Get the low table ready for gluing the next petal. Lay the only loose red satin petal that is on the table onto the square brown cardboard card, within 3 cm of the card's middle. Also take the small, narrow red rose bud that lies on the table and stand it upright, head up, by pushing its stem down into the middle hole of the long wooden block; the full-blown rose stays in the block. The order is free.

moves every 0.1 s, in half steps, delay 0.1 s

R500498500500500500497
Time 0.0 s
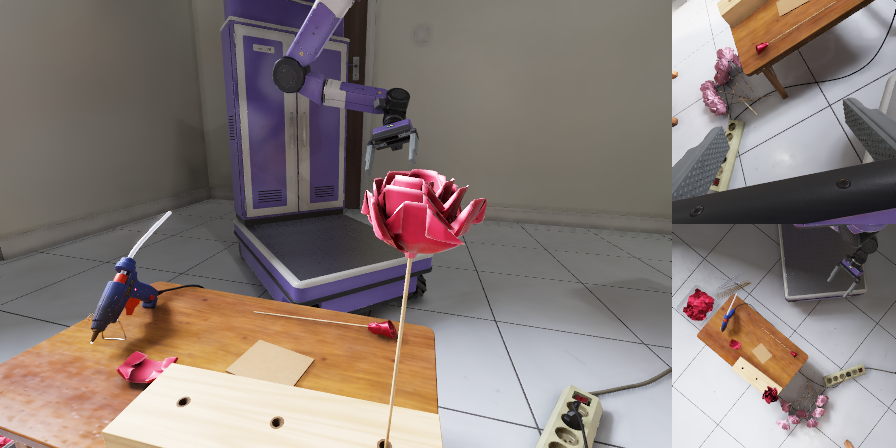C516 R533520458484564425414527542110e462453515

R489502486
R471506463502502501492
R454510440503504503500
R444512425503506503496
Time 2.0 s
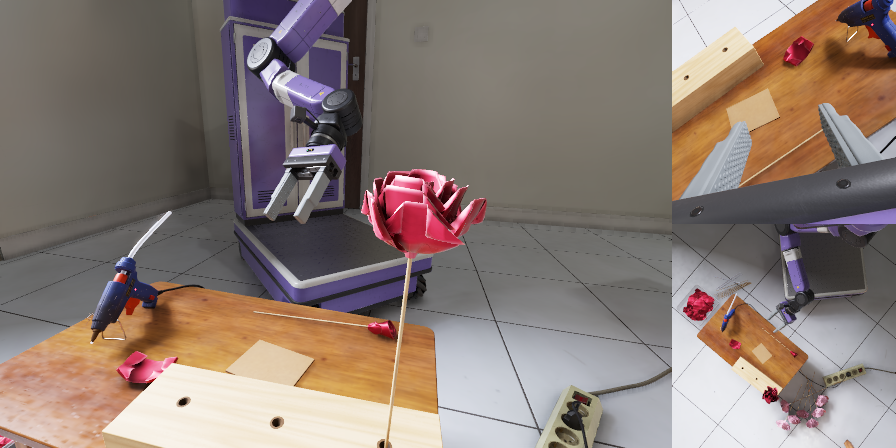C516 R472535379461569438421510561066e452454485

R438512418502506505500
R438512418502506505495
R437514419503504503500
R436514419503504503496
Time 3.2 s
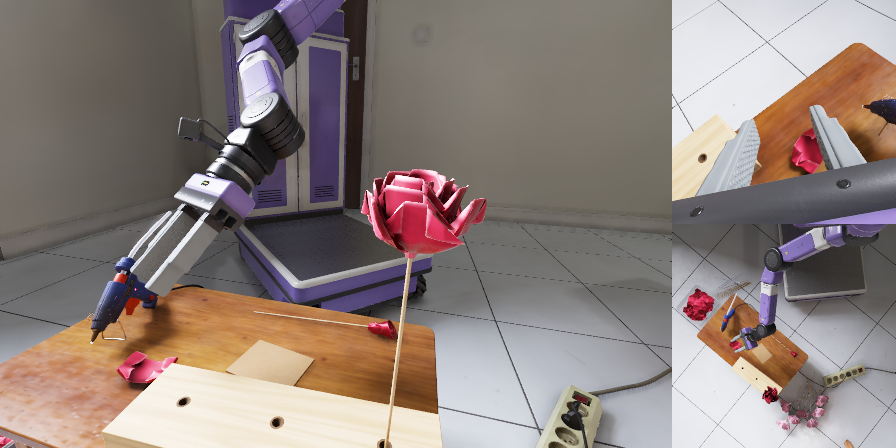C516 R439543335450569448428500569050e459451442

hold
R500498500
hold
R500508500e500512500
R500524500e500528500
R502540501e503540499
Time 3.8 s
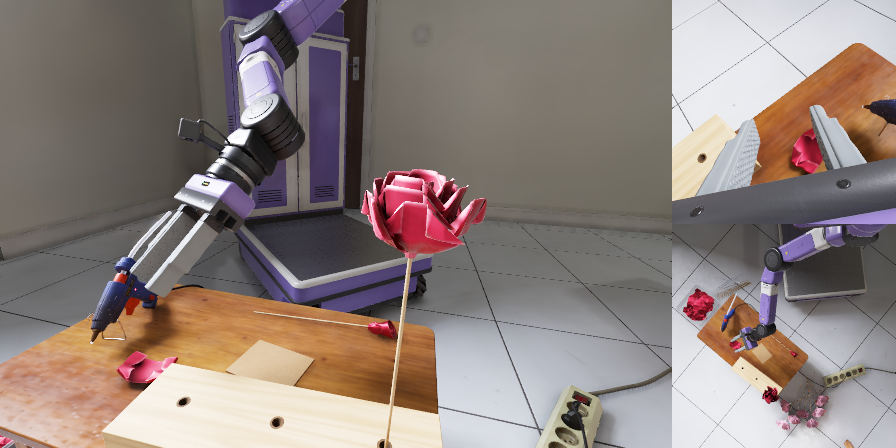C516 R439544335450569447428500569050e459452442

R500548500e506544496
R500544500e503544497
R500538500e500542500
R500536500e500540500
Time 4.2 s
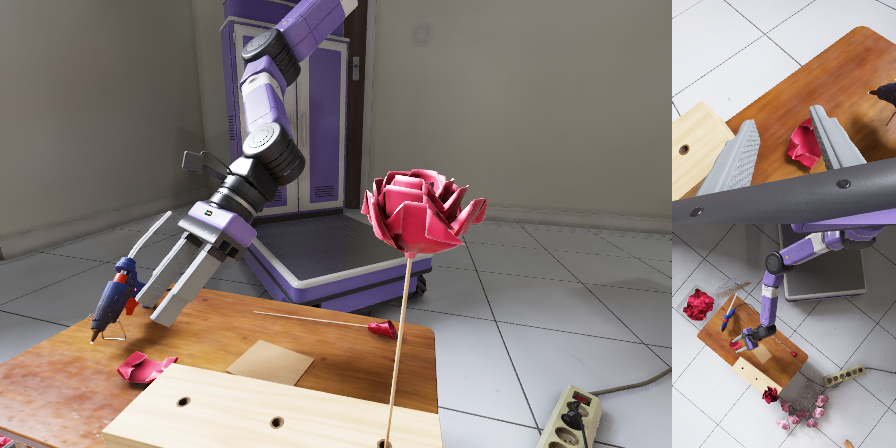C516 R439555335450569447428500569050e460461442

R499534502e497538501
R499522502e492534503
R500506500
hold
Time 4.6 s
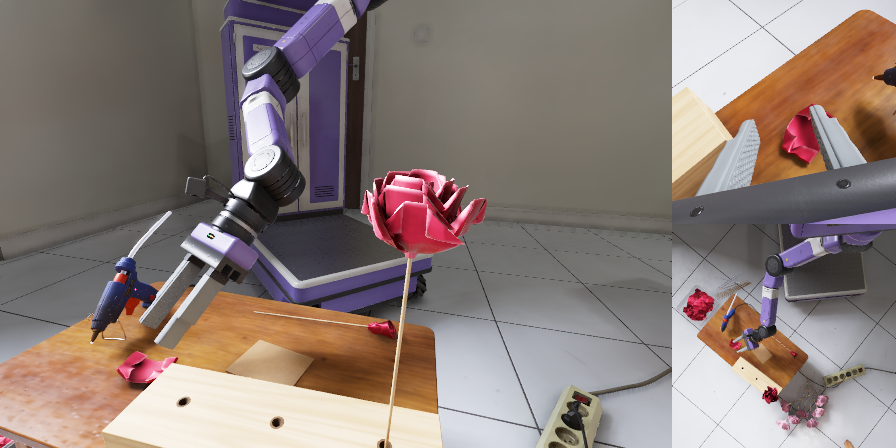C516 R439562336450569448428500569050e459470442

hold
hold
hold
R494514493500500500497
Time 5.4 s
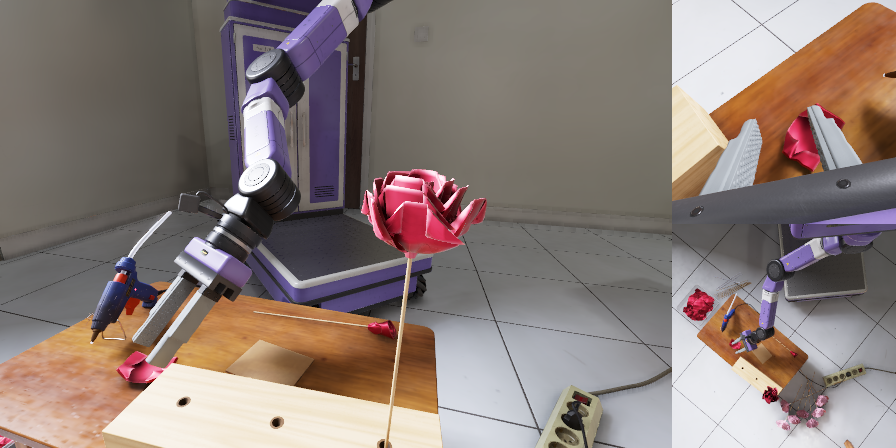C516 R437568332450569448428500569046e464471437

R497528497
R500514500
hold
hold
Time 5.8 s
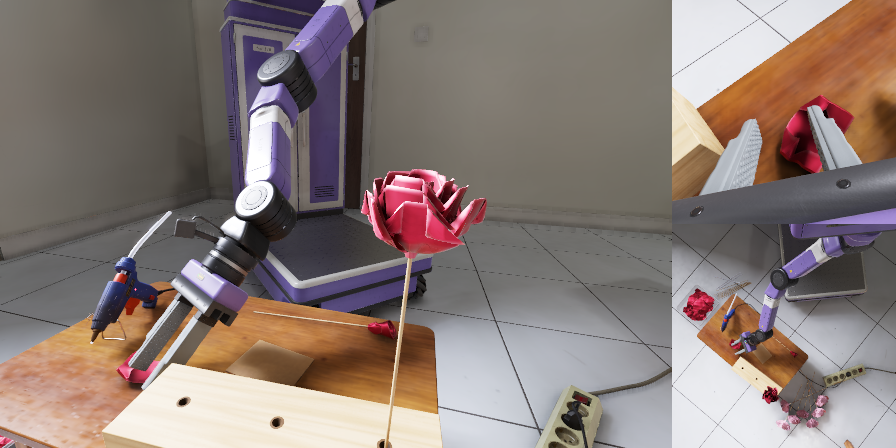C516 R436575331450569447428500569046e470473432

R500496500500500500460
R500496500500500500460
R500496500500500500460
R500498500500500500460
R500498500500500500479
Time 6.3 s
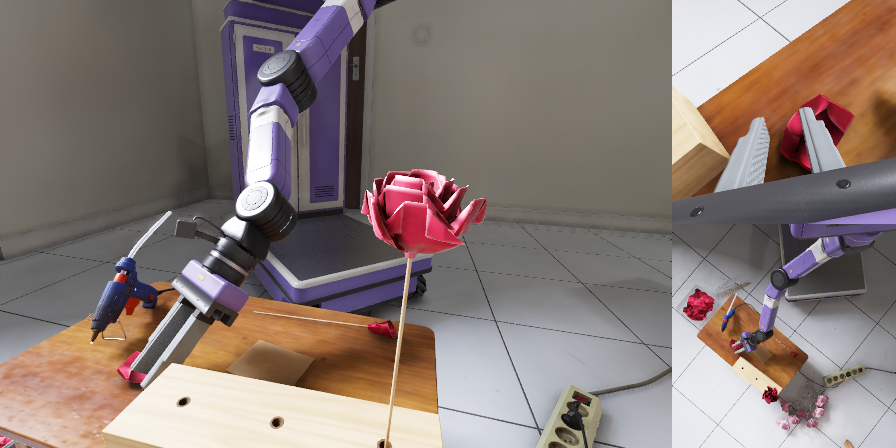C516 R436575331450569448428500569021e470473432

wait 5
R500496500
hold
R499496502
hold
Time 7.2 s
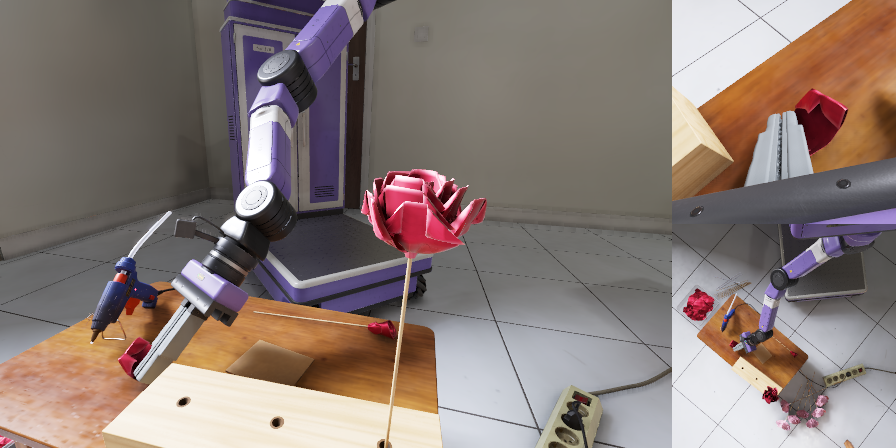C516 R436575331450569448428500569001e470473432

hold
R505468502
R516442509
R543448526e459498552
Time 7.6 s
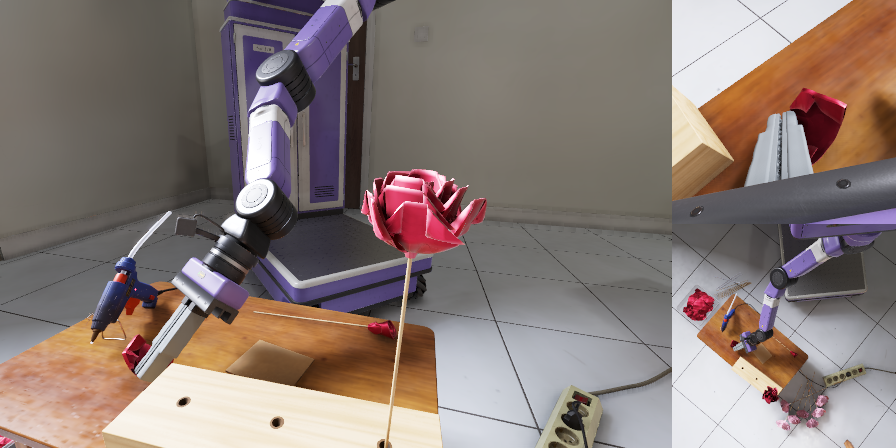C516 R437573331450569448428500569001e468472433

R575468542501500498500e478514554
R596484541e501522538
R603496529503500499500e519524515
R608502509
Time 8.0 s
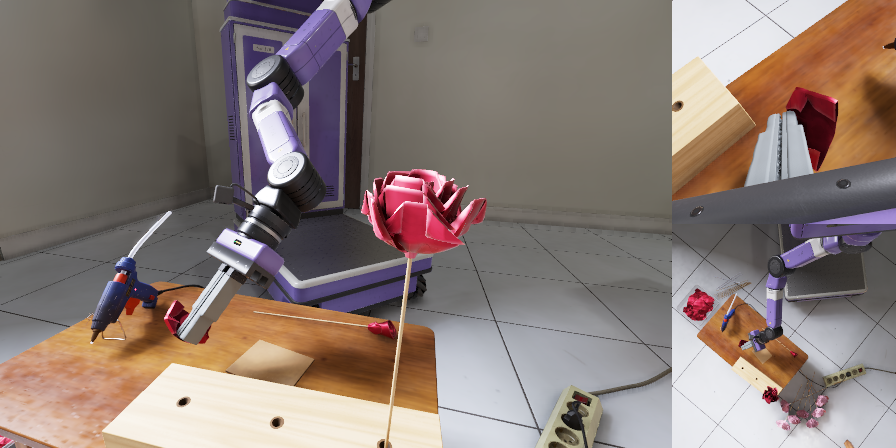C516 R451565338451570448428500569001e462473444

R605502495503500499500
R591500488
R570500485501502498500
R539500491
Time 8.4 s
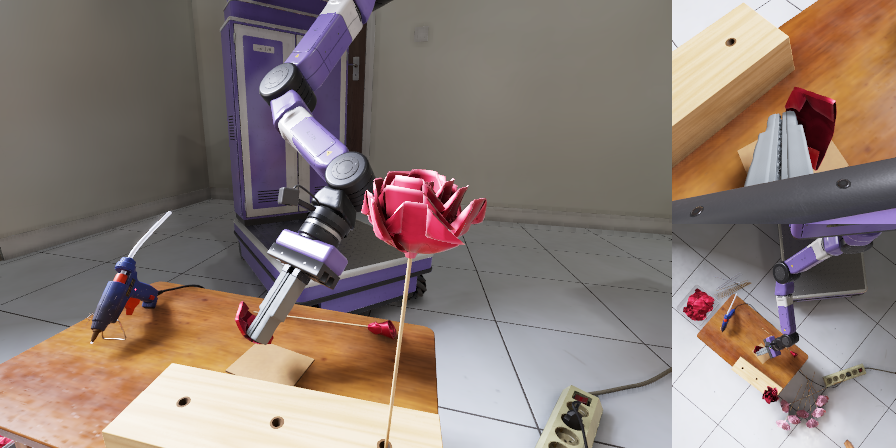C516 R472566338451571449428500569001e470477440

R512498497
hold
hold
hold
R500518500
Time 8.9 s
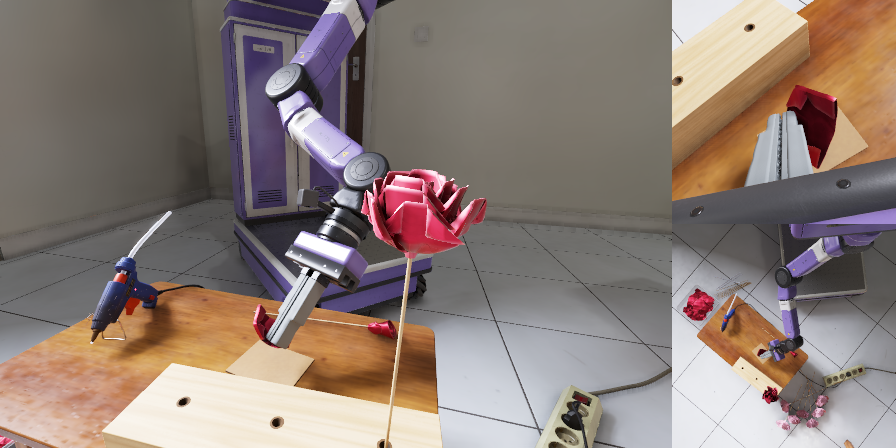C516 R477566337451571450428500570001e473478437

R501536498
R503538499
R501530498500500500531
R500516500
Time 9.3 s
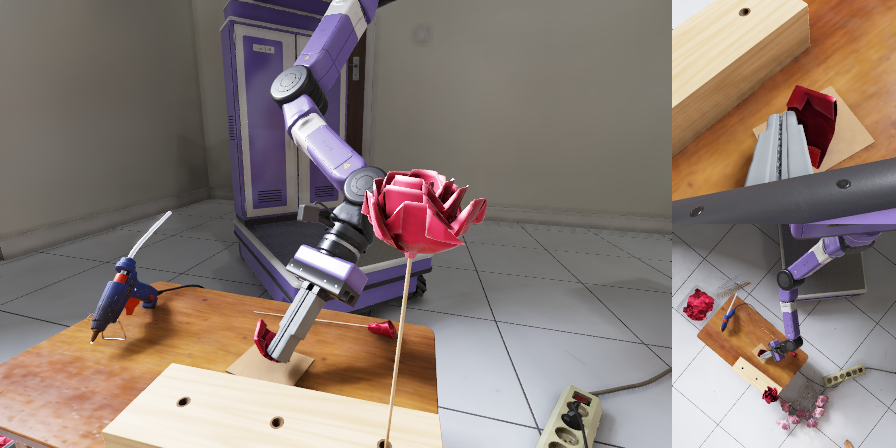C516 R478572337451571450428500570001e477479436

hold
R500498500
hold
hold
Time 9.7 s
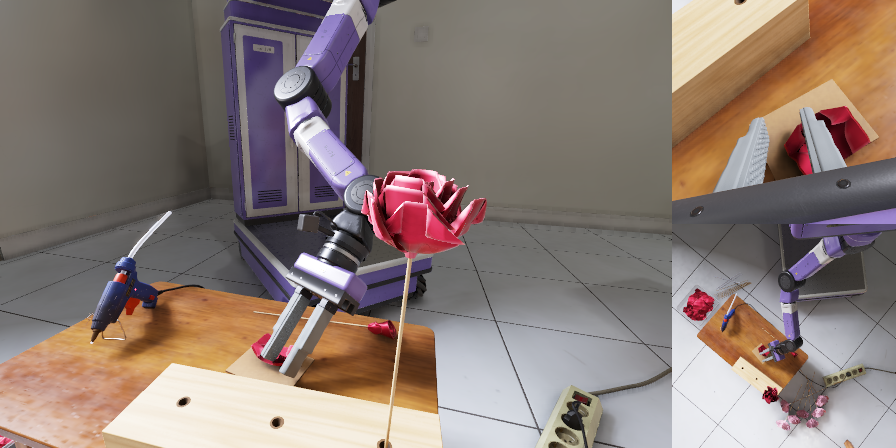C516 R478575337451571450428500569032e478480435

hold
R500476504500508500500
R499456508500518500500
R499458517499526502500
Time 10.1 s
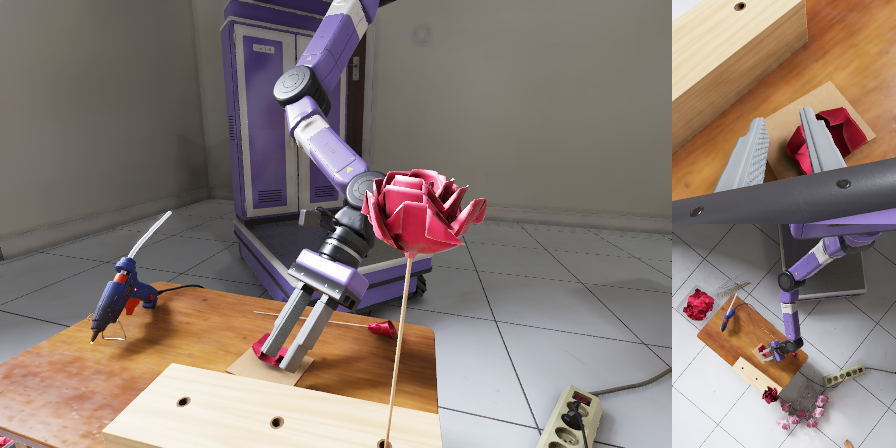C516 R478571337449571452431500572032e478480435

R503472528499532502500
R505482533499534502500e530514496
R504488535498534504500e536514494
R505494537500534504500e535512490
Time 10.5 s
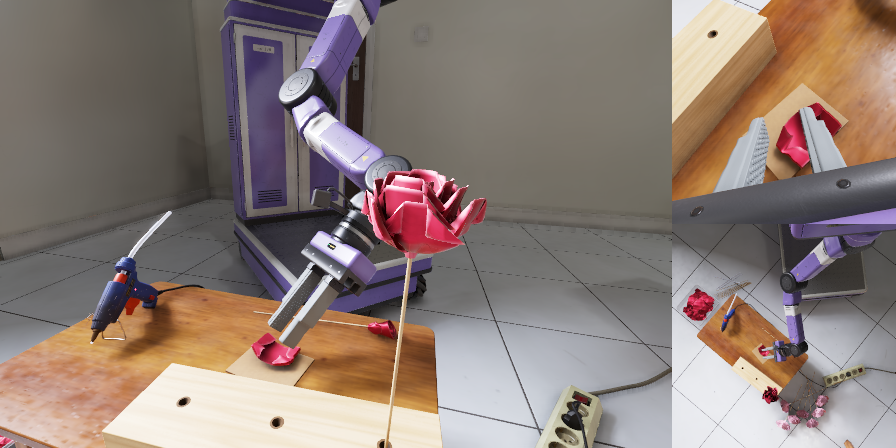C516 R478566343439571465450500587032e481481434

R505494537501534503500
R506498540499536502500
R506500540499536502500
R508502541501534503500
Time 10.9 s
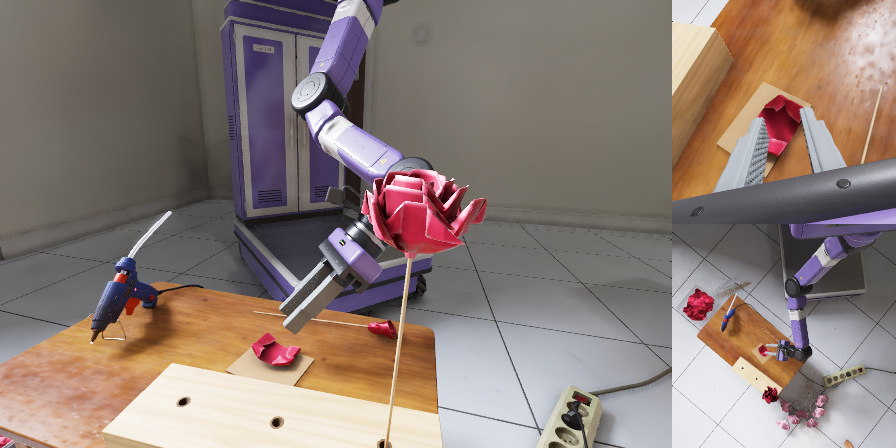C516 R479566351430570482474500597032e488483432

R508502541501534503500
R508502541499534502500
R508500541499534502500
R511502540501534503500
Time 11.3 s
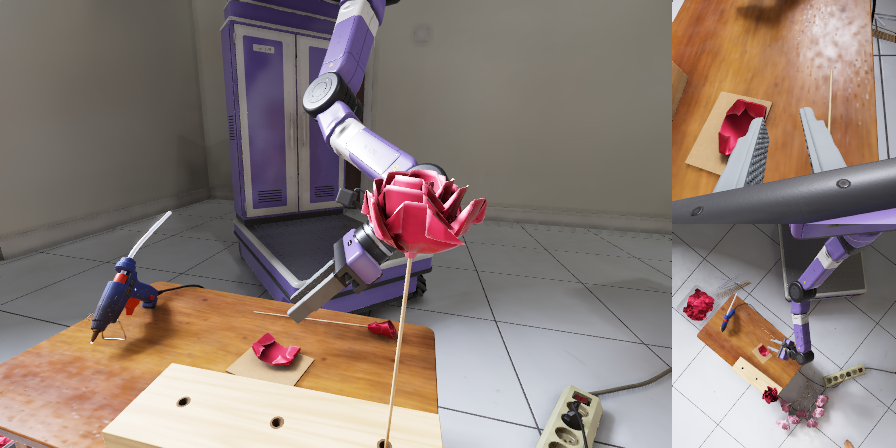C516 R481567360427568500500500600032e495483429

R510502537501534503500
R508500532499528502500
R506500525499522502500
R504500515
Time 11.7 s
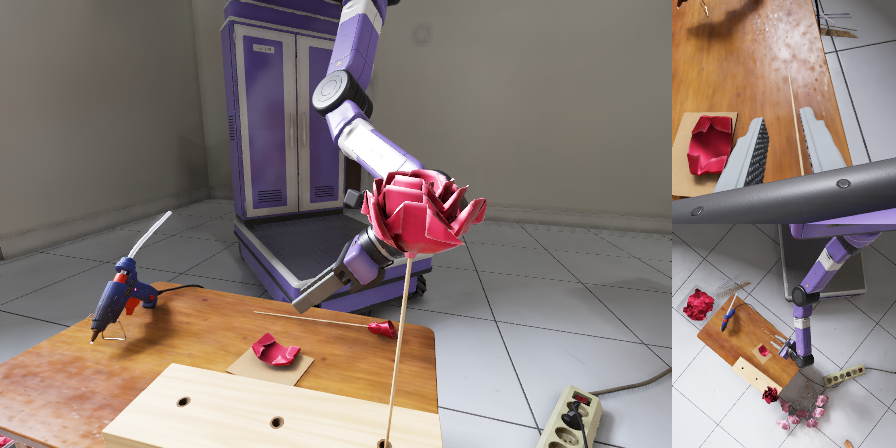C516 R483568368428567517523500597032e500483426

R500498504500504500500
R499498502
hold
R500500500
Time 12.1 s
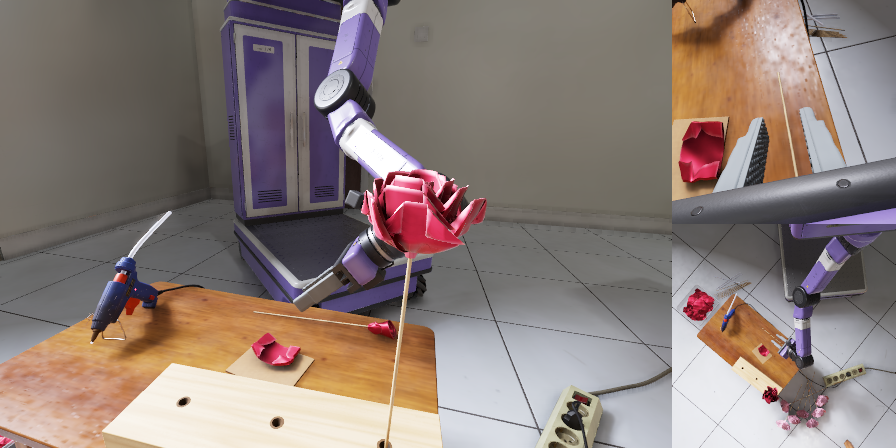C516 R483568369428567520526500596032e501483425

R496516500
R493534501
R495536502
R497528503
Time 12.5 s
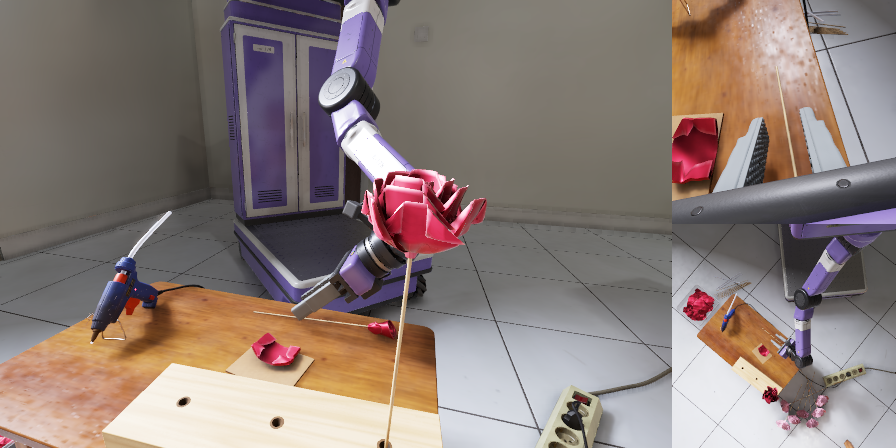C516 R482573369428567520526500596032e503482423

R497514501
R500504500
hold
R500498500500500500468
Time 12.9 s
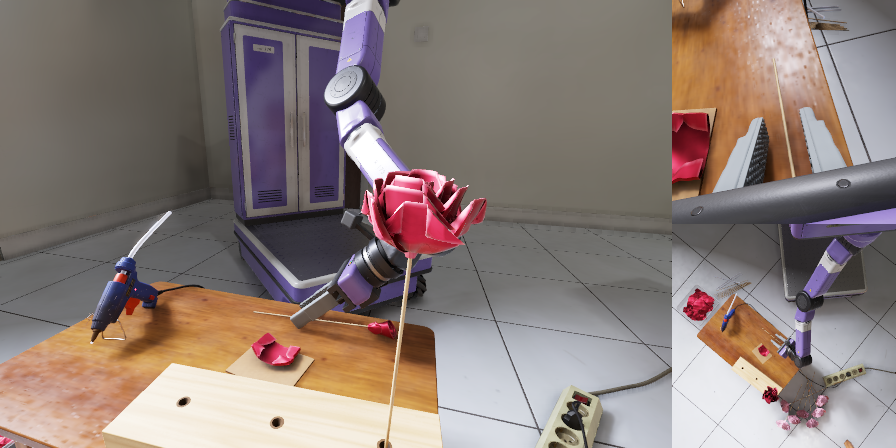C516 R482576370428567520526500596032e506481422

hold
hold
hold
hold
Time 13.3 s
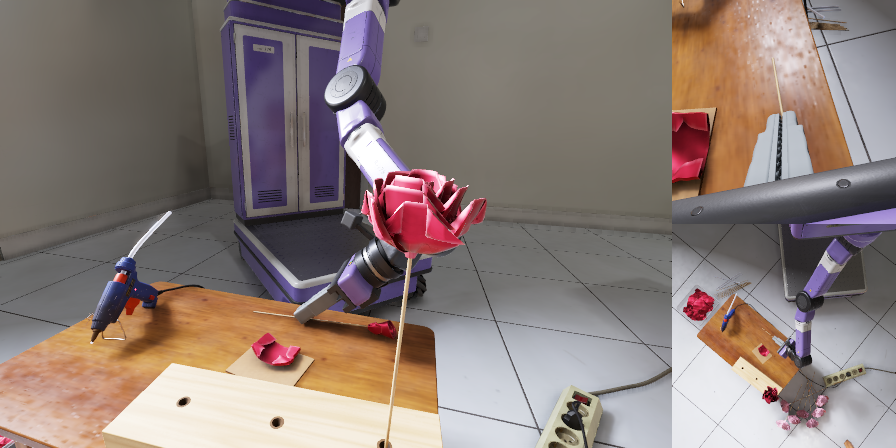C516 R482576370428567520526500596001e506481422

hold
R503482499494504495500
R504466495486510487500e452516540
R502456490482514481500e449516545
R501452483479516479500
